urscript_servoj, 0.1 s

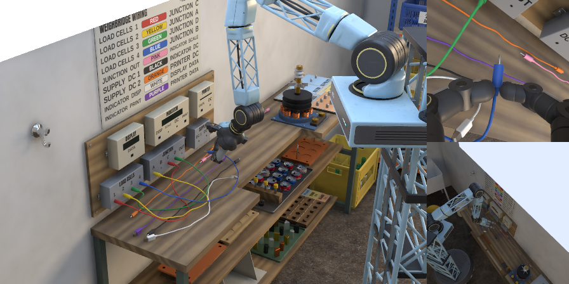R joints 34 65 3 125 14 -49 46, 549 -344 931, 43 -45 -78, -15 -89 43, 5, tips 0 -16 159, 30 98 175, 0 12 161, -30 100 174. Torso joints 798. Base. Camera 536 1766 2041, 1 -89 -45, -100 -1 1
servoj([0.5848, 1.1366, 0.0498, 2.1874, 0.2496, -0.8586, 0.8116])
rq_move(247)
set_thumb([0.000, -0.016, 0.159])
set_index([0.030, 0.098, 0.175])
set_middle([0.000, 0.012, 0.161])
set_ring([-0.030, 0.100, 0.174])
set_torso([0.798])
set_base([0.000, 0.000, 0.0000])

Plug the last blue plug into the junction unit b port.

servoj([0.4906, 1.1737, 0.1313, 2.1331, 0.5853, -0.9540, 0.6475])
rq_move(255)
set_thumb([0.000, 0.005, 0.144])
set_index([0.030, 0.098, 0.174])
set_middle([0.000, -0.019, 0.137])
set_ring([-0.030, 0.097, 0.175])
set_torso([0.799])
set_base([0.000, 0.000, -0.0001])
